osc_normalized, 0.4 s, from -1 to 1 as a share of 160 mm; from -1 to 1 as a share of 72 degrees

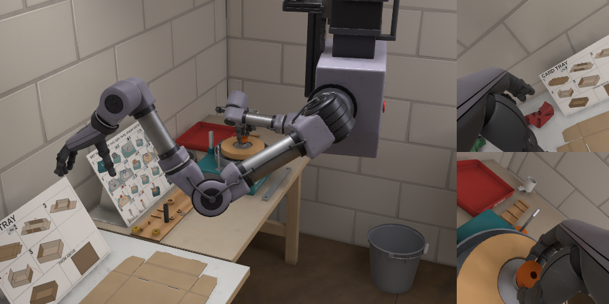R 442 -609 174, 1 1 -100, -13 -99 -1, 34, tips 15 21 124, 23 70 125, 5 71 125, -12 43 56, -28 40 51. L 593 425 527, 0 0 -100, -100 0 0, 96, tips 15 12 123, 26 -105 124, 5 -106 125, -16 -106 122, -40 -102 103. Base. Camera -54 1637 1202, 22 -88 -43, -97 -23 -1

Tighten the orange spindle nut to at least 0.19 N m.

[-0.011, -0.006, -0.003, -0.002, -0.003, -0.618, 0.60, 0.001, -0.001, 0.001, 0.000, 0.000, 0.000, 0.000, -0.002, -0.007, 0.000, 0.000, 0.000, 0.000, 0.000, 0.000, 0.000, 0.000, 0.000, 0.000, 0.000, 0.000, -1.00, 0.000, 0.000, 0.000, 0.000, 0.000, 0.000, 0.000, 0.000, 0.000, 0.000, 0.000, 0.000, 0.000, 0.000, 0.000, 0.000, 0.000, 0.000]
